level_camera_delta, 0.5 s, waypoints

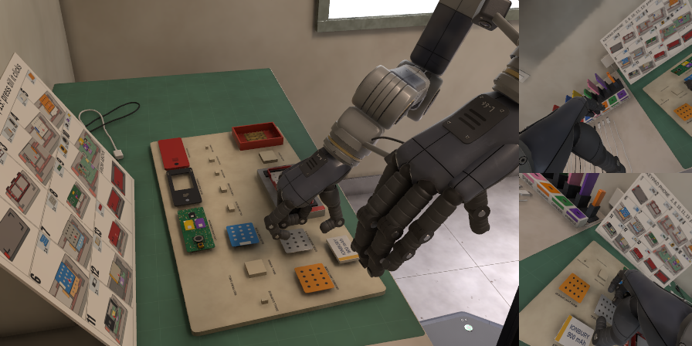R 70 508 609, 1 100 0, -96 1 -29, 30, tips 16 16 107, 16 78 108, 6 44 74, -10 40 66, -21 39 60. L 149 300 365, 0 100 0, 96 0 27, 96, tips 15 12 123, 21 -106 124, 4 -106 125, -13 -107 122, -28 -104 102. Base. Camera 1350, 0 54 84, 100 0 0

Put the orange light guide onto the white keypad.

R508520438500500500501t500500500i500500500m500500500r500500500l500500500 L500500500 B500500500
